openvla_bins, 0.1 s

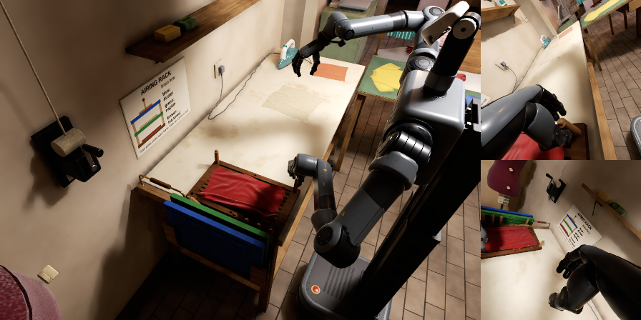R 279 -377 1305, -1 72 69, -99 8 -9, 40, tips 17 19 124, 26 75 125, 6 75 125, -15 75 121. L 239 83 1272, 2 72 69, 3 69 -72, 27, tips 17 -25 123, 25 -69 125, 6 -69 125, -13 -40 67. Base. Camera 1885, 0 -72 -69

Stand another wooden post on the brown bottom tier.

128 128 128 128 128 128 106 128 128 128 128 128 128 128 128 128 128 128 128 126 122 121 128 127 127 74 128 128 128 128 128 128 128 128 128 128 128 128 128 128 128
